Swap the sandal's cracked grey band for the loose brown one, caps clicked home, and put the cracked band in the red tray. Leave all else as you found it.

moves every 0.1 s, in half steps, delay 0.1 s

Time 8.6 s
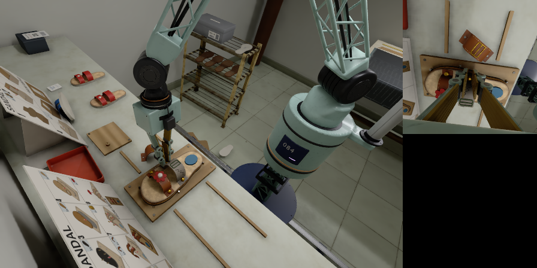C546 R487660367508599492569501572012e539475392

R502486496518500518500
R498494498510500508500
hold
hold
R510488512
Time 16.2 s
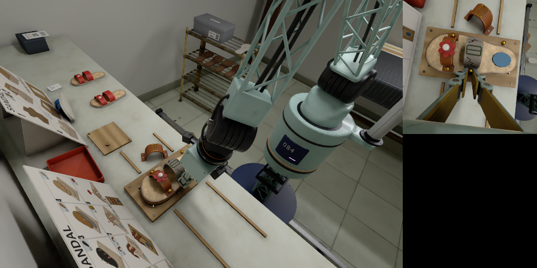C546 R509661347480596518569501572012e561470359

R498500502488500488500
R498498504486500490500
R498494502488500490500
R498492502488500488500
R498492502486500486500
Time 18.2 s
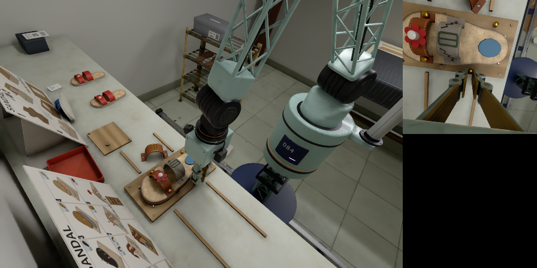C546 R520666353501600500569499572012e554469372

R502504500498500502513
hold
R500500500500500500500
hold
hold
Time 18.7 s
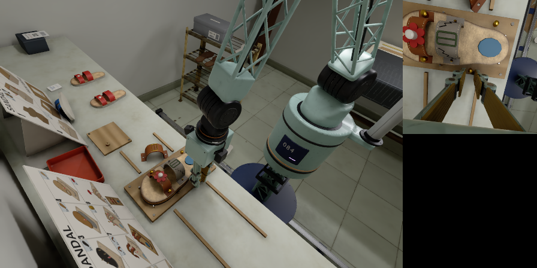C546 R520666353500600500569500572025e553470372

hold
R498476500502500502500
R498450500504500504525
R492432500506500508500
R484436500510500510500
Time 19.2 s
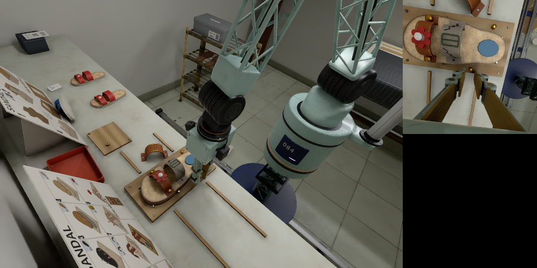C546 R520660353498600501569500572025e557467373

R480450500516500512500
R480462500518500516500
R474470500522500520500
R468468498524500524500
R464464498526500526500
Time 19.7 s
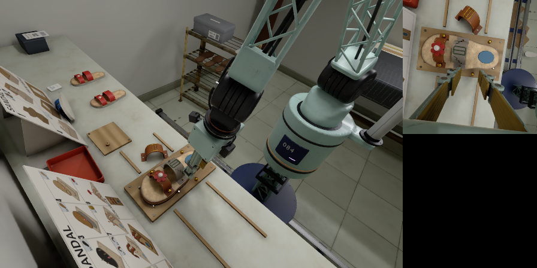C546 R515649353485598514569500572050e568460371

R460460498528500530500
R458460496530500530500
R460460496530500530500
R466468496524500526500
R476476498518500520500
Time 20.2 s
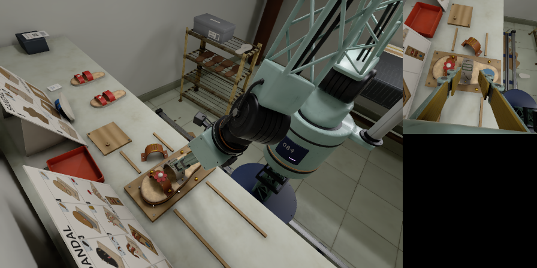C546 R505639353465587535569500572050e575460361

R486488498
R494498500506500506500
hold
hold
hold
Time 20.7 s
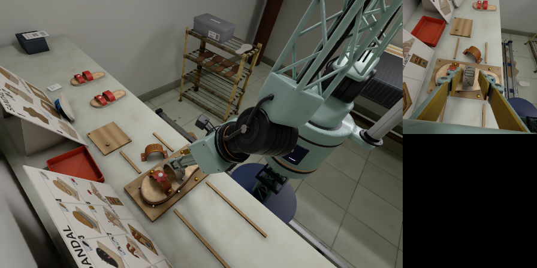C546 R503637352459582540569500572050e576462356

hold
R496524504
R492546510
R486560514
R484556516
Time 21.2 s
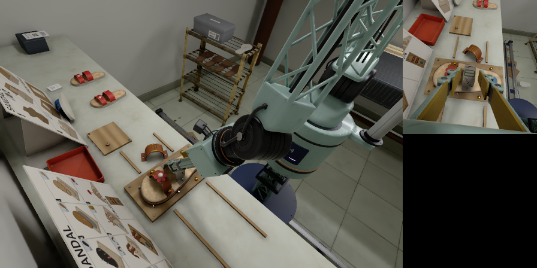C546 R501643354459582540570500572050e573465354

R484548516
R486540514
R494520508
hold
hold
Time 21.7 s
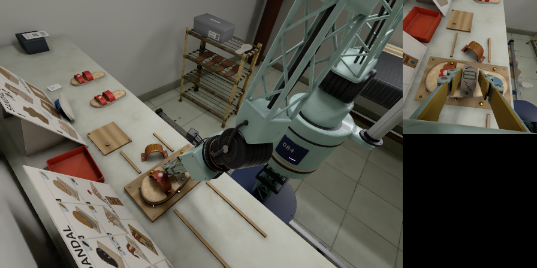C546 R498652357459582540570500572050e565473351

R500500500498500500460
R500502500500500500460
R500500500500500500460
R500500498500500500490
R500500500500500500490
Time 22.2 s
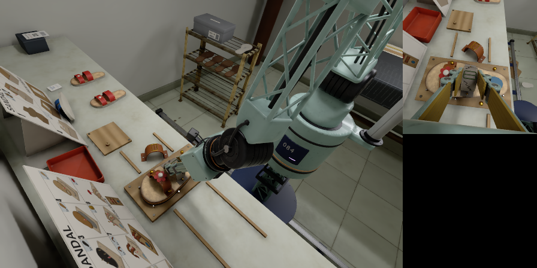C546 R499652357459582540570500572039e565473351

R500500500500500500490
hold
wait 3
R500486500
R500472500
R500456500496496494500
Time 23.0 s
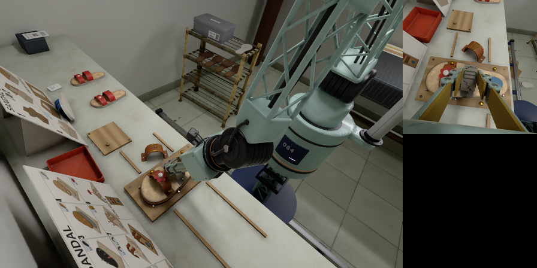C546 R498652357459582540570500572039e565472351

R496448500494492490500
R484444500490486484500
R474444500488484482500
R460452500484482480500
R442468498482482482500
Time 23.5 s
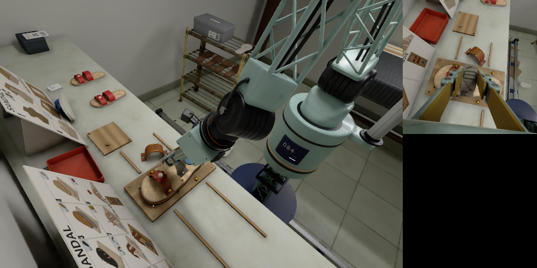C546 R496639356463587532563498578039e571461364

R422486498482480486500
R410500498484478490500
R410502500484476496500
R410502500482476500500
R410504500484474504500
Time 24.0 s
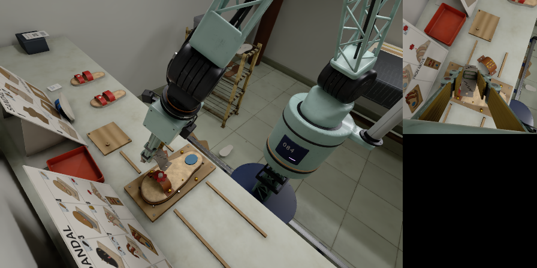C546 R478635356472595514548501588039e564460378

R412504500486474506500
R414504500488474508500
R416502500490474510500
R418504500492474512500
R416506500494474516500
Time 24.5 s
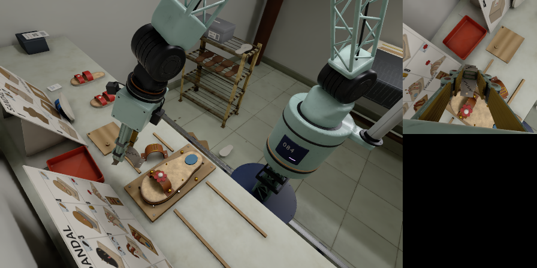C546 R454635355468595496524513596039e551466387

R412504500496474520500
R408506500498472522500
R400506498502470524500
R394510500508468528500
R398528498514464530500
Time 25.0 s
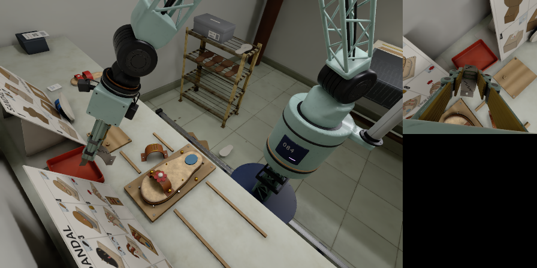C546 R432636354458590486500515599039e543472390

R412544500516464530500
R444552504514472522500
R476544506508480514500
R496528504504490508500
hold
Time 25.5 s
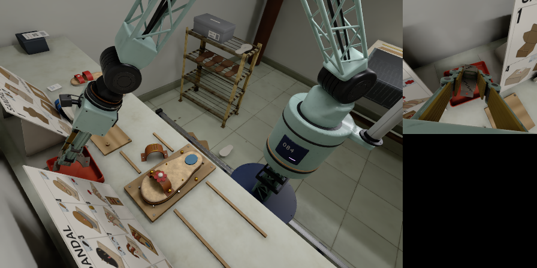C546 R415646354446582483471501596039e530484390

hold
R502500498502500498500
hold
hold
R500522500
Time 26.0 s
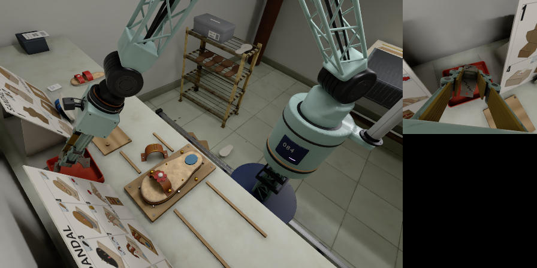C546 R415647354445582483471500596039e530485389

R500544502
R498560500
R500556500
R502542500
R500528500
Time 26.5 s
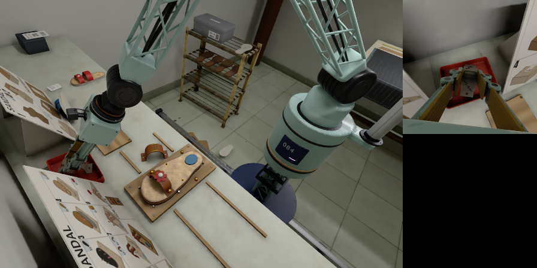C546 R415657354446582483471500596039e525491388

R500512502
R500504500500500500521
hold
hold
hold
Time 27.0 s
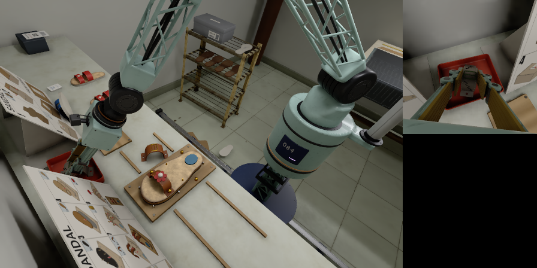C546 R415661354445582483471500596046e524493387

hold
hold
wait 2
R508476502
R518450506
R534422510
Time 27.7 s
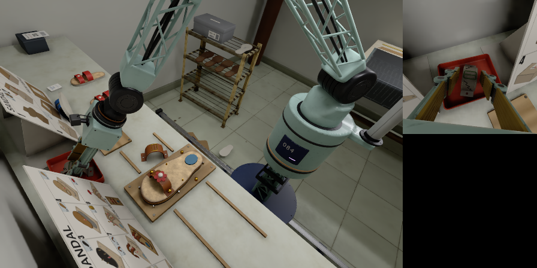C546 R415660354445582483471500596060e524492387

R546418516
R566438524
R586466534
R596494538
R600502540500502498500
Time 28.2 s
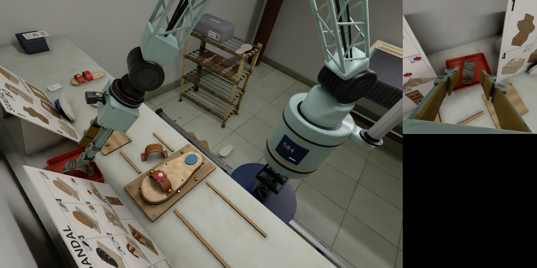C546 R429643359444581483471500596060e538476392

R602504540
R602506540
R602508540
R602506540
R602506542502502496500
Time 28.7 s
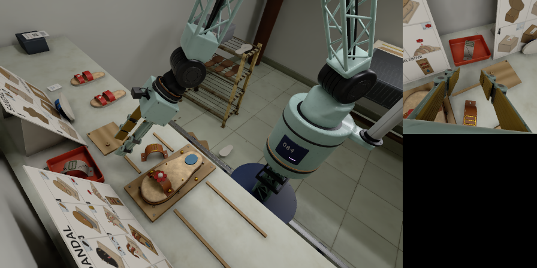C546 R455644370443581483472500596060e547467396

R600506542
R598508540
R592508538
R568504530500502496500
R540504518
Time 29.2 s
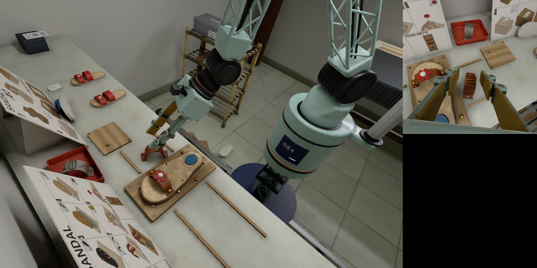C546 R482645381443581484473500596060e553461401

R516506508
hold
hold
hold
hold
